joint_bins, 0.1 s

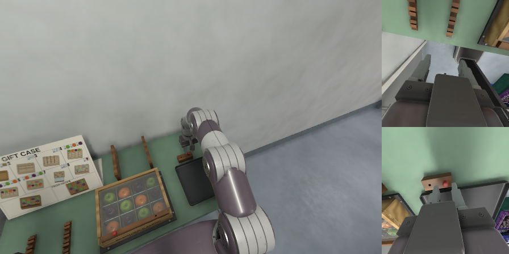R joints 8 66 16 58 0 40 -8, 564 -257 77, 0 0 -100, 0 -100 0, 31. L joints 50 14 42 111 -1 13 -49, 243 407 169, 0 0 -100, 0 -100 0, 70. Torso joints 811. Base. Camera 16 -31 888, 63 -28 -72, -40 -92 0

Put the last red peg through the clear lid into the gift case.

128 132 128 125 128 126 128 75 128 128 128 128 128 128 128 189 128 128 128 128
